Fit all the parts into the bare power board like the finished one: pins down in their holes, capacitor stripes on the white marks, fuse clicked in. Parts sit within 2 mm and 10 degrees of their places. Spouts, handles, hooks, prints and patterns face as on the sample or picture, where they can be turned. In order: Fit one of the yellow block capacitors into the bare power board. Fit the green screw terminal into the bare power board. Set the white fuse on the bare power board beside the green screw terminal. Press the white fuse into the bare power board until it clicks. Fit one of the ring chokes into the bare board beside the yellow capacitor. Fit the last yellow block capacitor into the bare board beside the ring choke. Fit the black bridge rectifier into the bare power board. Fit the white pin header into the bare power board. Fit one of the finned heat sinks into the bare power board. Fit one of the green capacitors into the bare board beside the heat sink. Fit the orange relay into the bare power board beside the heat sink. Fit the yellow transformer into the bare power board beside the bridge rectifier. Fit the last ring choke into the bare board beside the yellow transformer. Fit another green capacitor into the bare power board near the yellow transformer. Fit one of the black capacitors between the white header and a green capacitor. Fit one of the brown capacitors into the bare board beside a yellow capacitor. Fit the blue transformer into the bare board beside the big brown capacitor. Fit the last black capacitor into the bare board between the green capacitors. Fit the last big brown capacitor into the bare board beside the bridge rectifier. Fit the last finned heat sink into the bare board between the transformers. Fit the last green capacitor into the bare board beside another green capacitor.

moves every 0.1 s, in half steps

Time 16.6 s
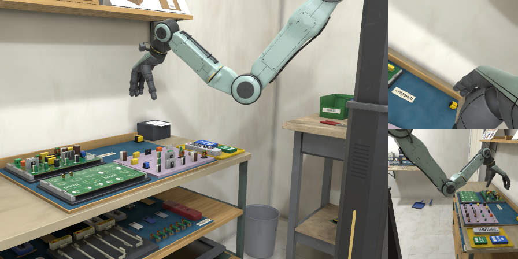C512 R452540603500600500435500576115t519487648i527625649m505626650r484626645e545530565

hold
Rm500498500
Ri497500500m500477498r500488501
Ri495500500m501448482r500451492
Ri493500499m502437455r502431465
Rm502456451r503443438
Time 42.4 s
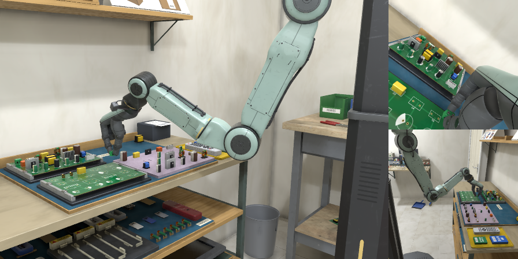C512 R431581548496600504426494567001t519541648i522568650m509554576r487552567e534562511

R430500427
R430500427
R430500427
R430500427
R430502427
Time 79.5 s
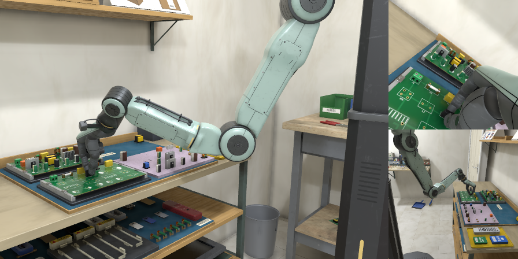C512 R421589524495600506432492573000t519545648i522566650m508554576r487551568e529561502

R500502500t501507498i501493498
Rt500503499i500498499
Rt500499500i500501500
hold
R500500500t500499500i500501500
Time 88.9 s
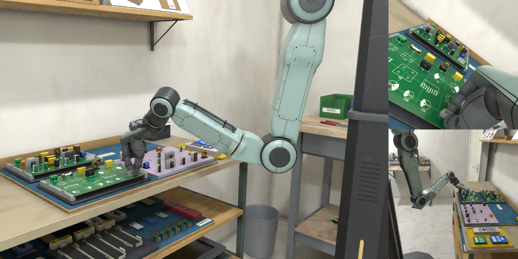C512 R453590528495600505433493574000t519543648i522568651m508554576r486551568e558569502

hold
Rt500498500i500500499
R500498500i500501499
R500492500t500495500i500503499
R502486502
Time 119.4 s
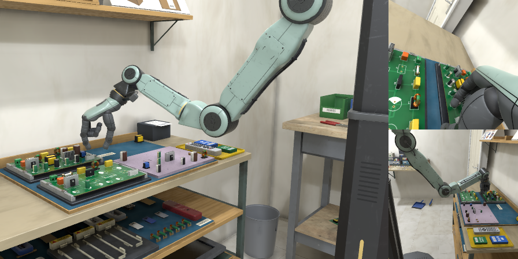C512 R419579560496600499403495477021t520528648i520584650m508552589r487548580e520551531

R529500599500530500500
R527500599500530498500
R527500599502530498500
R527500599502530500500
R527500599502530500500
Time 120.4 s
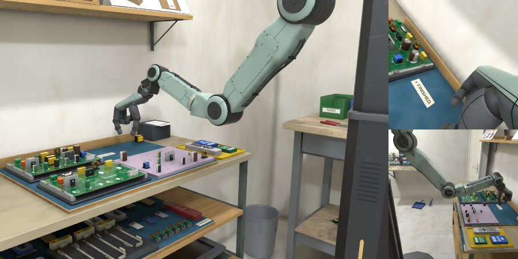C512 R434579615496600501406496534021t520528648i520584650m508552589r487548580e525546548

R527502597500530500500
R527506597500530500500
R527514599502530500500
R527522597502530500500
R524522589502528498500
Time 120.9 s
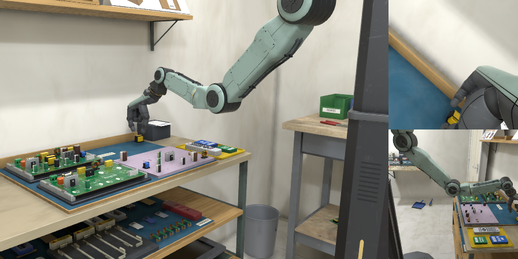C512 R442583642497600501419497559021t520528648i520584650m508552589r487548580e525538559

R518518566502520498500
R510510539504512500500
R505506516
R500500504502502500500
hold
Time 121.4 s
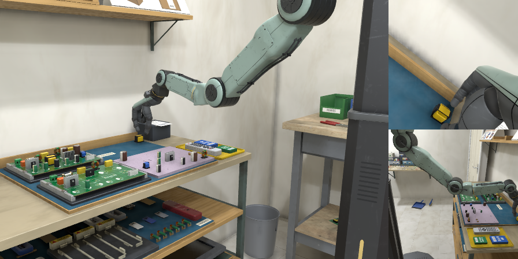C512 R444585649497600502424496565021t520528648i520584650m508552589r487548580e524533564

hold
R486508505
R473516508500498500500
R479526506
R494534501
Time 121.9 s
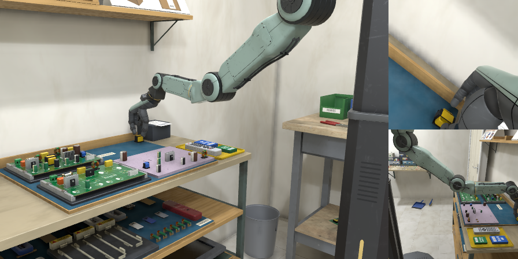C512 R441589651498600502424497565021t520528648i520584650m508552589r487548580e521529566

R502530500
R502520500t500501501i500497500
R500510500t500504500i501494500
Rt500505500
Rt500505500i501494500
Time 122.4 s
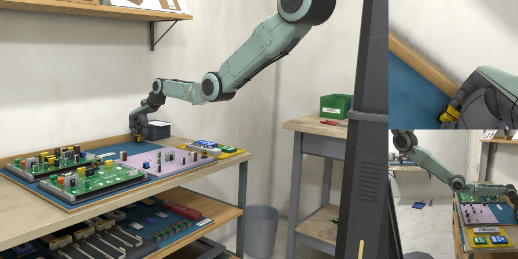C512 R441593651497600502424496565015t520532649i521579650m508552589r487548580e521529566

Rt500504500i500494500
R500498500t500504500i500494500
R500496500t500502499i500497499
R500488500t500507498i501494498m500500497r500501498
R500476498t501511497i502491497m500500496r500500496
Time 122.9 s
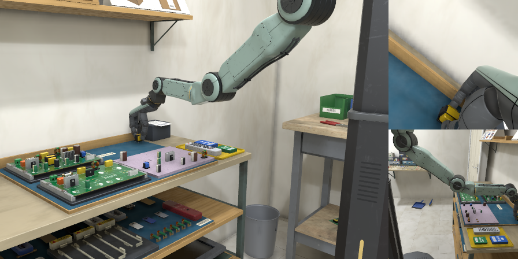C512 R441592651497600502424496565012t520533649i521576650m508552589r486548579e521529566

R499458484
R497442466t501511497i501490497m500500496r500500497
R493446443t501511498m500500496r500500497
R489456425m500500496r500500497
R488472409m500500496r500501497
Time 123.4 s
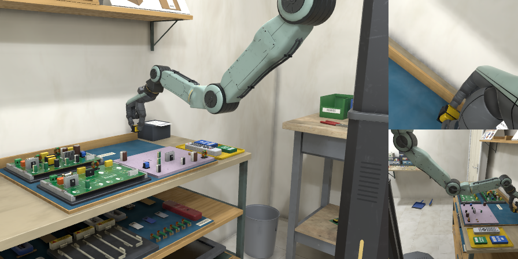C512 R439578637497600503424495565011t520534649i521576650m508553582r487549573e523538558

R487486396498502500500m500500496r500501497
R488496388
R486500386m500500497r500501497
R486500388
R486500390m500501498r500501498
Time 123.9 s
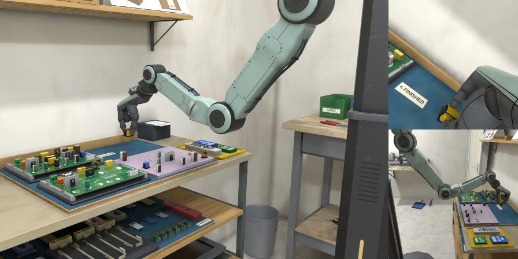C512 R436577607496600503425495566011t520534649i521576650m508553577r486550569e526550540

R486502388
R486502388
R486500388
R486500388500502498500
R486502390
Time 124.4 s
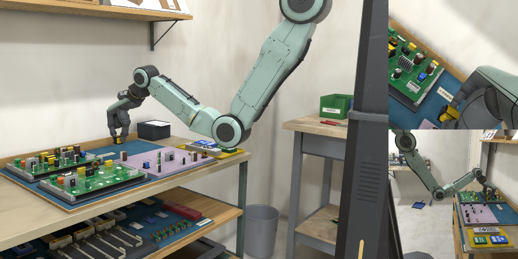C512 R432577577497600503425496566011t520534649i521576650m508554576r486551568e529557525

R488502390
R488500390498500500500
R488500390
R486498390
R486500390
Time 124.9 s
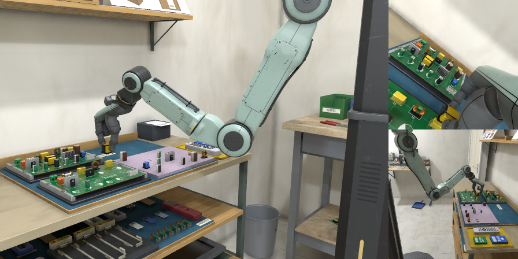C512 R429577546497600503426496567011t520534649i521576650m508554576r486551568e530561512

R486500390
R488500392
R488502394498502500500
R487506396
R490508417
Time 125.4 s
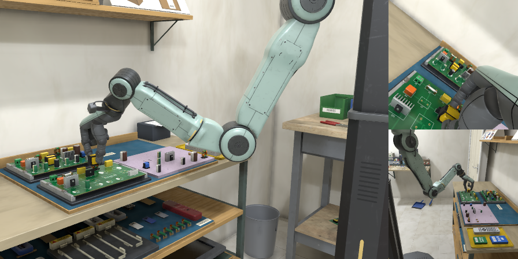C512 R425578520497600503426496567011t520534649i521576650m508554576r486551568e529561501

R493504445
R497502472
hold
hold
hold
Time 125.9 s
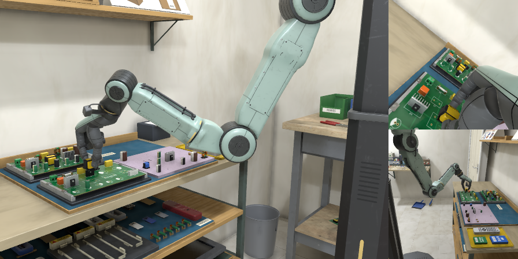C512 R424579512497600502426496567011t520534649i521576650m508554576r486551568e529560499

R500500500
R500510500
R500522500500502500500
R500532502
R500534500
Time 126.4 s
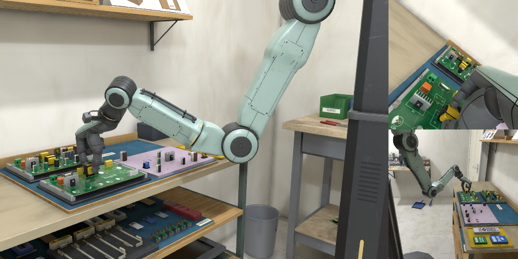C512 R424584512497600502427496568011t520534649i521576650m508554576r486551568e530561499

R502528500
R502518500
R500514500
R500512500
hold
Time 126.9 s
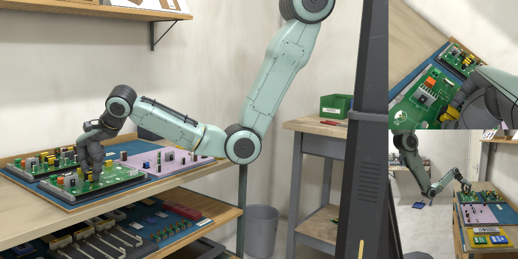C512 R425589512497600502427496568011t520534649i521576650m508554576r486551568e532562499

hold
R500500500
hold
Rt500508498i501492498r500501499
R500502500t500503499i500497499r500501500
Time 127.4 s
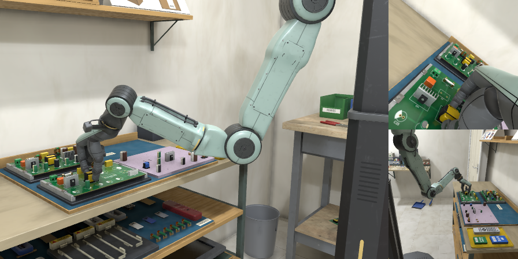C512 R425589512497600502427496568012t519534649i521576650m508554576r486551567e532562499

Rt500499500i500501500r500499500
Rr500499501
Rt500499500
R500500500t500499500i500501500
R500496500t500497500i499503500
R500490500t500495500i499506500m500499503r500499503
R500484500t500497500i499504500m500500505r500499506
